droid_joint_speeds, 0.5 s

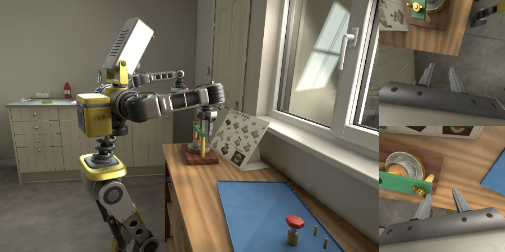R joints 103 30 -103 91 102 -83 -123, 476 -116 199, 0 0 -100, 3 -100 0, 50. L joints 106 37 -96 66 100 -98 -89, 548 265 282, 1 0 -100, -89 46 -1, 36. Torso joints 425. Base. Camera -328 -1094 546, 56 79 -24, 82 -57 3

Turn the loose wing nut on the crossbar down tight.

[-0.09, -0.30, 0.05, -0.51, -0.01, -0.05, -0.09, 0.55, 0.00, 0.00, 0.00, 0.00, 0.00, 0.00, 0.01, 0.67, 0.001, 0.000, 0.000, 0.000]
